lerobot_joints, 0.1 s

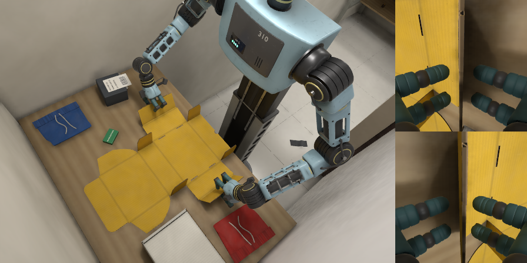R joints -21 34 -9 94 62 -66 -93, 285 -246 55, 0 48 -87, 0 87 48, 23, tips 19 -20 109, 19 19 109, -19 19 109, -19 -20 109. L joints -19 33 -13 94 59 -65 -89, 285 218 51, -1 -48 -87, 1 87 -48, 23, tips 19 20 109, 19 -20 109, -19 -20 109, -19 19 109. Torso joints 922. Base. Camera 693 360 1129, -39 -33 -86, -78 62 12
{"right_j1.pos": -21.0, "right_j2.pos": 34.0, "right_j3.pos": -8.5, "right_j4.pos": 93.8, "right_j5.pos": 61.6, "right_j6.pos": -66.0, "right_j7.pos": -92.7, "right_grip.pos": 20, "right_thumb_x.pos": 18.6, "right_thumb_y.pos": -19.5, "right_thumb_z.pos": 108.9, "right_index_x.pos": 18.6, "right_index_y.pos": 19.3, "right_index_z.pos": 109.1, "right_middle_x.pos": -18.6, "right_middle_y.pos": 19.3, "right_middle_z.pos": 109.1, "right_ring_x.pos": -18.6, "right_ring_y.pos": -19.6, "right_ring_z.pos": 108.8, "left_j1.pos": -19.3, "left_j2.pos": 32.6, "left_j3.pos": -12.5, "left_j4.pos": 94.4, "left_j5.pos": 58.6, "left_j6.pos": -64.7, "left_j7.pos": -89.4, "left_grip.pos": 21, "left_thumb_x.pos": 18.6, "left_thumb_y.pos": 19.8, "left_thumb_z.pos": 109.0, "left_index_x.pos": 18.6, "left_index_y.pos": -19.6, "left_index_z.pos": 109.3, "left_middle_x.pos": -18.6, "left_middle_y.pos": -19.6, "left_middle_z.pos": 109.3, "left_ring_x.pos": -18.6, "left_ring_y.pos": 19.5, "left_ring_z.pos": 108.8, "t1.pos": 922.0, "forward.pos": 0.0, "left.pos": 0.0, "turn_left.pos": 0.0}

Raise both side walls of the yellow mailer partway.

{"right_j1.pos": -19.3, "right_j2.pos": 31.2, "right_j3.pos": -11.4, "right_j4.pos": 91.4, "right_j5.pos": 59.6, "right_j6.pos": -64.1, "right_j7.pos": -92.6, "right_grip.pos": 20, "right_thumb_x.pos": 18.5, "right_thumb_y.pos": -19.2, "right_thumb_z.pos": 109.3, "right_index_x.pos": 18.6, "right_index_y.pos": 19.3, "right_index_z.pos": 108.7, "right_middle_x.pos": -18.6, "right_middle_y.pos": 19.3, "right_middle_z.pos": 108.7, "right_ring_x.pos": -18.6, "right_ring_y.pos": -19.8, "right_ring_z.pos": 108.7, "left_j1.pos": -18.0, "left_j2.pos": 29.8, "left_j3.pos": -15.2, "left_j4.pos": 92.6, "left_j5.pos": 56.1, "left_j6.pos": -62.9, "left_j7.pos": -88.6, "left_grip.pos": 21, "left_thumb_x.pos": 18.6, "left_thumb_y.pos": 19.9, "left_thumb_z.pos": 109.1, "left_index_x.pos": 18.6, "left_index_y.pos": -20.1, "left_index_z.pos": 108.5, "left_middle_x.pos": -18.6, "left_middle_y.pos": -20.1, "left_middle_z.pos": 108.5, "left_ring_x.pos": -18.6, "left_ring_y.pos": 19.7, "left_ring_z.pos": 108.9, "t1.pos": 922.2, "forward.pos": 0.0, "left.pos": 0.0, "turn_left.pos": 0.0}
